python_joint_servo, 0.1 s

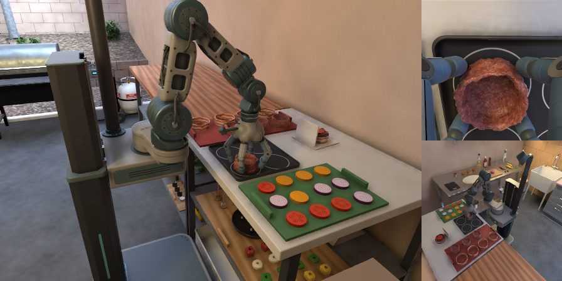R joints 82 -80 5 136 0 39 -47, 350 -170 32, 0 0 -100, 70 72 0, 88, tips 0 -52 158, 51 0 158, 0 54 158, -53 0 158. Torso joints 584. Base. Camera -99 -903 527, 35 83 -44, 92 -39 1
arm.servo_j([1.427, -1.405, 0.084, 2.378, 0.000, 0.677, -0.820])
arm.gripper.move(0.088)
arm.move_thumb(0.000, -0.052, 0.158)
arm.move_index(0.051, 0.000, 0.158)
arm.move_middle(0.000, 0.054, 0.158)
arm.move_ring(-0.053, 0.000, 0.158)
torso.move(0.584)
base.move(0.000, 0.000, 0.000)

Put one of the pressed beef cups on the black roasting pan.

arm.servo_j([1.426, -1.404, 0.065, 2.373, 0.000, 0.700, -0.820])
arm.gripper.move(0.109)
arm.move_thumb(0.000, -0.065, 0.158)
arm.move_index(0.065, 0.000, 0.158)
arm.move_middle(0.000, 0.065, 0.158)
arm.move_ring(-0.064, 0.000, 0.158)
